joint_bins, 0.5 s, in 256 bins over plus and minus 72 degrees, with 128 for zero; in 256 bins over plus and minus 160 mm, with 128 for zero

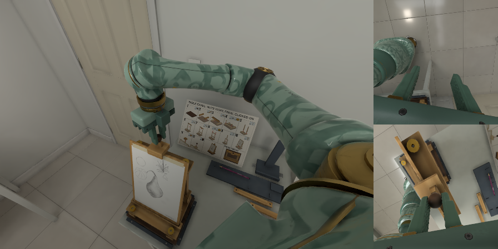R joints 84 39 -74 112 133 -128 -78, 409 -160 425, 0 0 -100, 26 -96 0, 22. L joints 51 80 -49 118 122 -114 -7, 354 402 368, -1 0 -100, 98 18 -1, 54. Torso joints 473. Base. Head -35 42. Camera 96 -48 767, 61 -43 -67, -57 -82 0

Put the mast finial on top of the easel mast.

127 128 128 129 127 129 128 0 128 128 128 128 128 128 128 126 128 128 128 128 128 128
